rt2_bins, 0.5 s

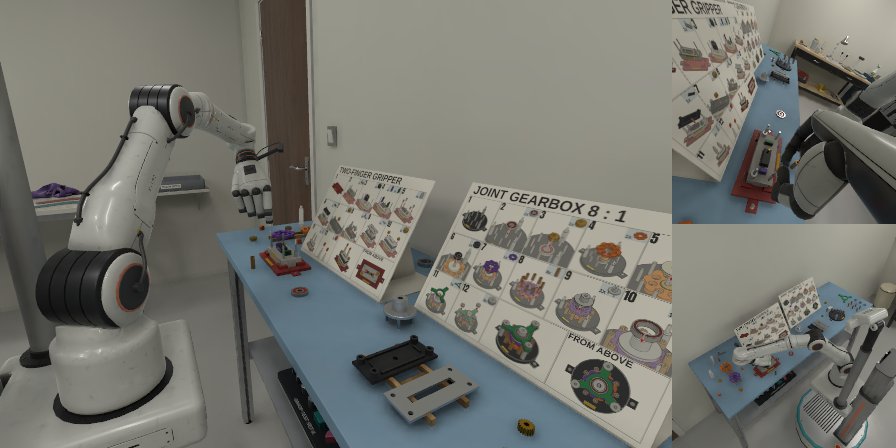R 445 396 108, 16 -5 -99, -23 -97 1, 0, tips 25 51 154, 26 80 157, 9 64 89, -14 60 80, -31 59 73. Base. Camera 163 -618 387, 43 86 -26, 89 -45 -1

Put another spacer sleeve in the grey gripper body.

0 129 126 118 127 128 120 255 128 128 128 128 128 128 128 128 128 128 128 128 128 128 128 128 128 128
